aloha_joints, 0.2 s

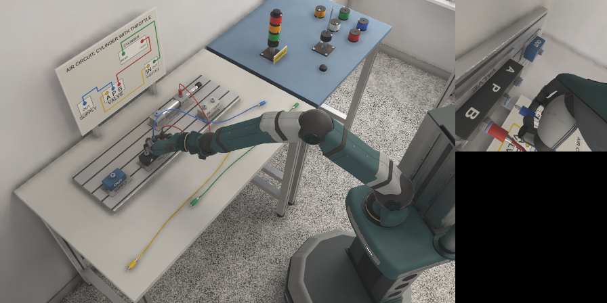R joints 33 47 79 -23 -80, 715 -467 958, 30 -91 -29, 95 32 -1, 1, tips 18 34 106, 19 57 108, 7 45 62. Torso joints 528. Base. Camera 748 518 2095, -18 -59 -79, -96 29 0
[0.581, 0.822, 1.385, -0.399, -1.402, 0.02, 0.018, 0.034, 0.106, 0.019, 0.057, 0.108, 0.007, 0.045, 0.062, 0.528, 0.000, 0.000, 0.000]

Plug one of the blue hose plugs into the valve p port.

[0.581, 0.835, 1.391, -0.431, -1.418, 0.00, 0.020, 0.046, 0.100, 0.021, 0.045, 0.100, 0.007, 0.045, 0.062, 0.528, 0.000, 0.000, 0.000]
